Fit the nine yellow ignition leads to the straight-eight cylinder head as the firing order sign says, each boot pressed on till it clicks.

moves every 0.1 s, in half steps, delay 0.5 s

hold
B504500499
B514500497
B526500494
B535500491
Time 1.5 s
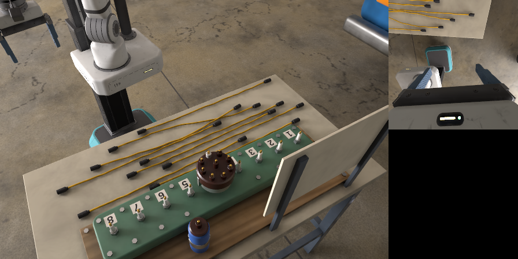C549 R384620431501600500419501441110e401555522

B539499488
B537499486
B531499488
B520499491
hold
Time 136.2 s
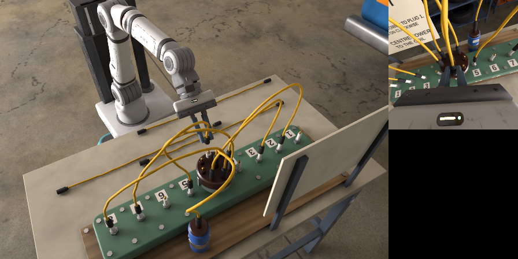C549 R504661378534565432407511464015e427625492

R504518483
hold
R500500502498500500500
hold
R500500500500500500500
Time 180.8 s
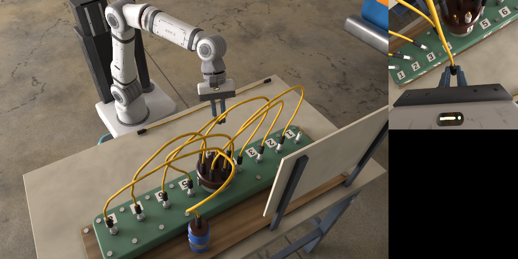C549 R515674409512586450401510492014e433625493

R495474439465492499500
R498484444471494499500
R501502455480496499500
R502516468485496500500
R502516482
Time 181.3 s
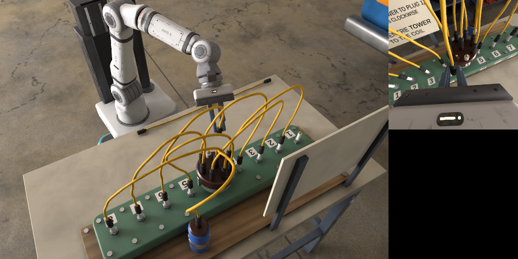C549 R513664391517564425402504481014e432625493

hold
hold
R500500502
hold
R500506502
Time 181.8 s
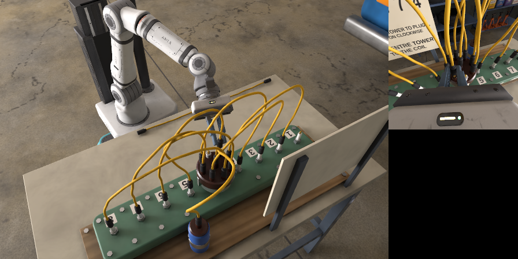C549 R514665380520550416403501477014e433626491

R500512500500502498500
R500516500
R500518500502500500500
R500520500
R499524498504500501500
R500532498506500501500
R501536496508500502500
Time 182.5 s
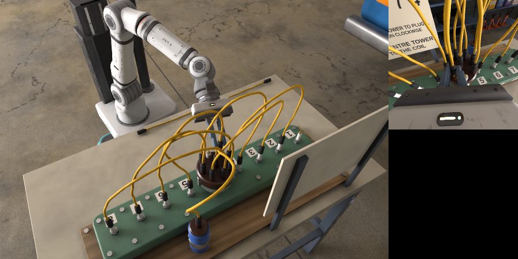C549 R514667380520550416403502478014e433626491

R501542496509500504500
R501544496
R503502497502500500500
hold
hold
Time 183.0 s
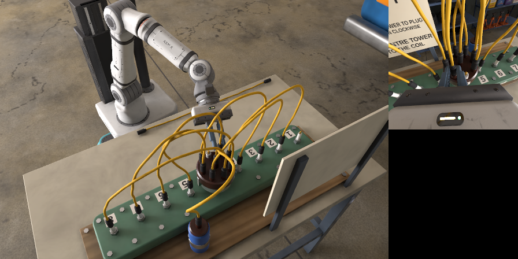C549 R513669380521550416403502477014e433626490

hold
hold
R503498497
R503494497
hold
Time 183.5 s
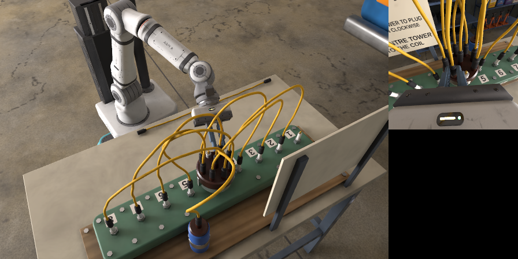C549 R513670380520550416403502477014e434626490

hold
R503498497500500500510
R502502499
R502502500
R499498506
R493494527500498500500
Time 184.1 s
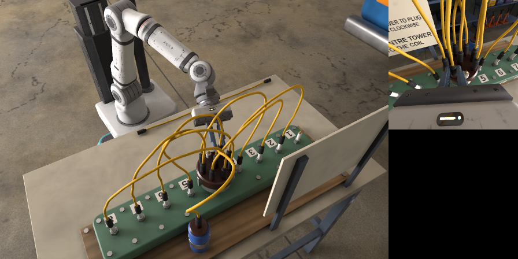C549 R514670380520552417403502478014e434626490

R488492547503496505500
R485490558505488512500
R485490558509480521500
R485490558512476526500
R486492556512476528500
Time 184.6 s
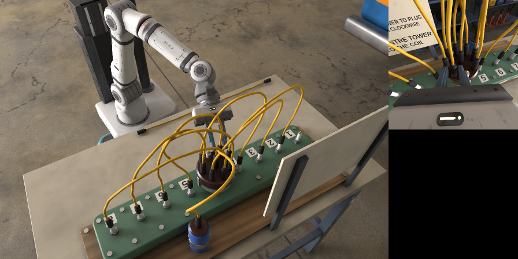C549 R513670382520552417403501477024e433625492

R484494556512476526500
R479494557512476526500
R474498553512476528500
R471502550512476528500
R464506544512476526500
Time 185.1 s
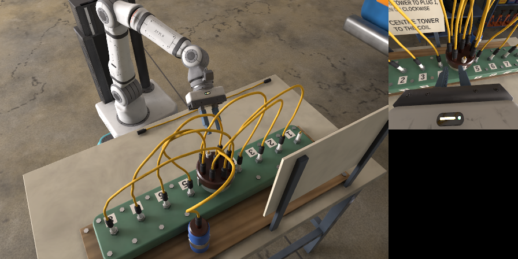C549 R509668397523562425409487460024e424623500

R458510543512476526500
R455516538512476528500
R454518534512476528500
R451520529512478528500
R450520526512478528500
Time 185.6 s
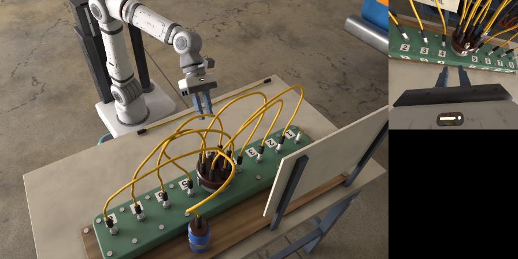C549 R502668412523575438426472439024e417623506

R450522525512476526500
R449524520512476526500
R446526517512476528500
R448526518512476528500
R447526515512476528500
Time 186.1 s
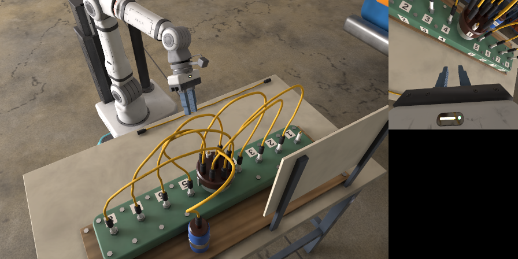C549 R490673421515585450449463422024e411623511

R447526515512478528500
R447526515512478526500
R449526516512476526500
R449526514512476528500
R449528514512476528500
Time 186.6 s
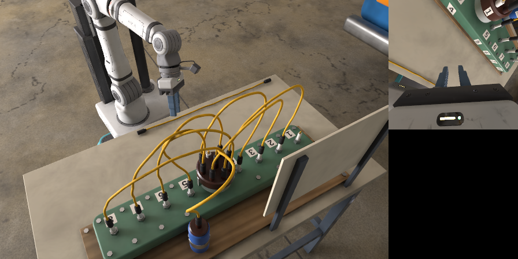C549 R476679426503592462478463410024e409623514

R449528514512476528500
R449530516512476528500
R451532514512476528500
R451532514512478526500
R453534513512478526500
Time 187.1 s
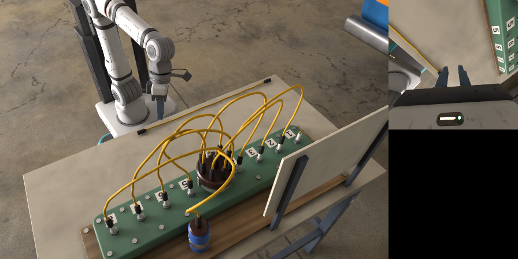C549 R462687429488595471507472404024e408623516

R458536512510476525500
R469538509509478523500
R478538507509482521500
R484540504506486516500
R487538503503492511500
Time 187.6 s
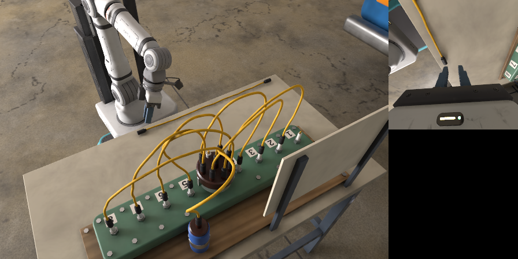C549 R449695433471593477533487406024e407624517

R493524502503496505500
hold
R500500500
hold
hold
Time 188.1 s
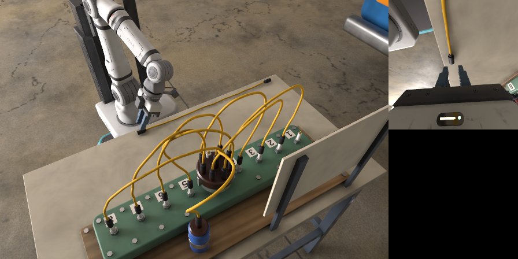C549 R443706435459588477548500412024e409623514

R498510500497500503500
R498522501494502507500
R498532501
R500534500
R500522500
hold
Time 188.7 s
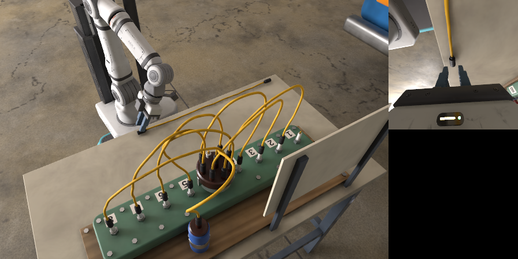C549 R442708435458588477548500412024e410623514

hold
R500502500500500500476
hold
hold
hold
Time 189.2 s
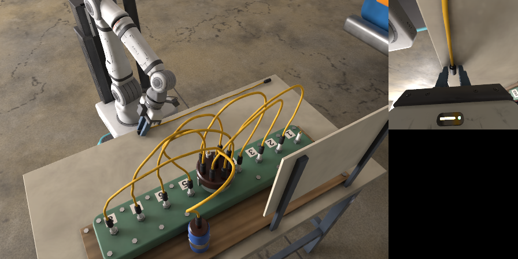C549 R442714435456586476548500412024e412623511

hold
hold
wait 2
R503478497499502496500
R506454493499506489500
R513440489497514479500
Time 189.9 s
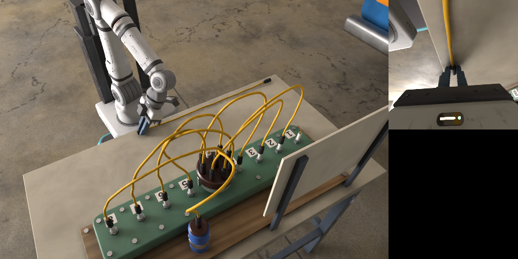C549 R442714435456586476547500412015e412623511

R523442481497518472500
R532448473496520468500
R537454466494520467500
R542460463494522467500
R545464462494520467500
R545466462494520466500
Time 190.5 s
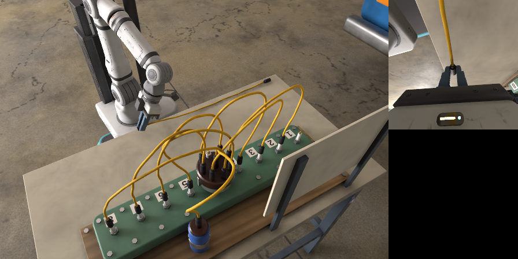C549 R445703433466591478539492408015e409623515

R545466462494520466500
R545466460494522466500
R545468460496520466500
R545468460494520467500
R547470460494520467500
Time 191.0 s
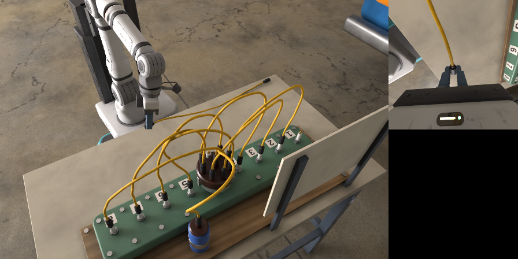C549 R456692423491597477517479404015e411623513

R547468460494522466500
R547468460494520466500
R547468460494520466500
R545468460494520466500
R545468460496520468500
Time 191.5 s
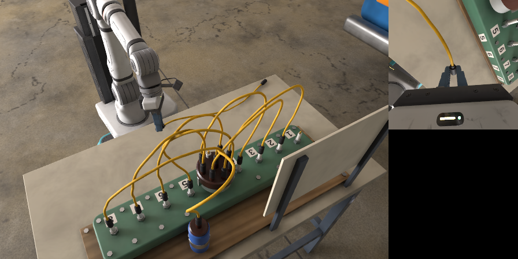C549 R469683413515595472490473404015e414623510

R547468460496520468500
R548470458494522466500
R547470460494522466500
R547468460494520466500
R548470458494520467500
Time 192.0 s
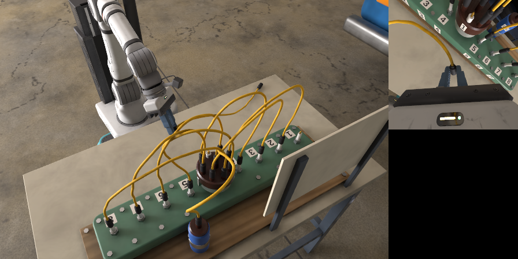C549 R481675402537585463464476410015e416623506

R546472458494520467500
R547472460494520467500
R542478463495518470500
R539486467495516472500
R530504471497512481500
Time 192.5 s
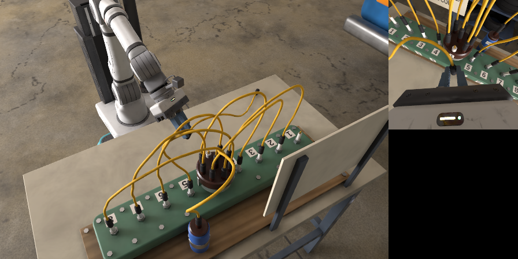C549 R494667391552570451442487420015e418623501

R524518477499508487500
R513516489
hold
hold
R500500500
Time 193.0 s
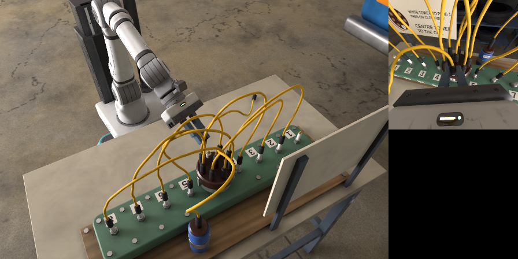C549 R504663381559554439428500431015e422624496

hold
R500504500498500500500
R500510500
R500514500
R500516500
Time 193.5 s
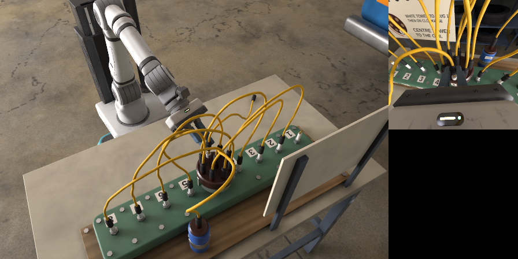C549 R506665380559552438427502432015e423624494

R502518500501498502500
R502522500
R502530499505500503500
R502540499507500506500
R503542497507500506500
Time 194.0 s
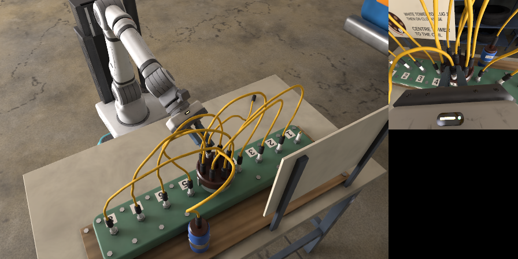C549 R506668379559551438427501432015e423624494

R503548497
R503548497511498507500
hold
hold
R503526497505500505500
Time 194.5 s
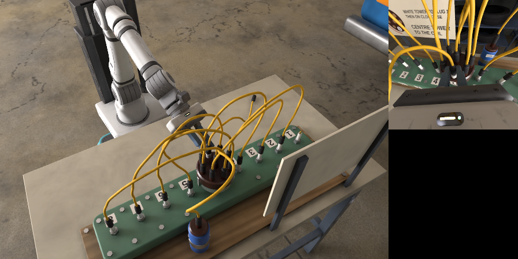C549 R506669380559551437427500432015e424624493

R502514499503500503500
R500504500502500500500
R500496500500500500500
R500494500
hold
hold
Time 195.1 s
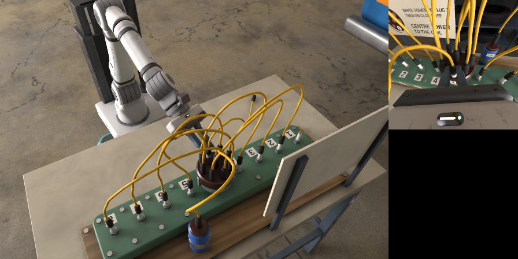C549 R506670380559551438427501431015e423624494

R500496500498500500510
R500500500498500500509
R498498501
R494500507
R480494522503500503500
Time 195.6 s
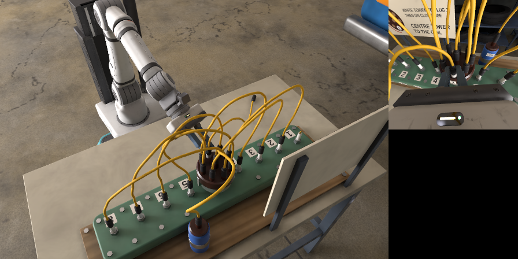C549 R506670380559551438427501431015e423624494

R468488537507502504500
R462484544516506508500
R464488544528510513500
R471492548533512517500
R482496555533514517500
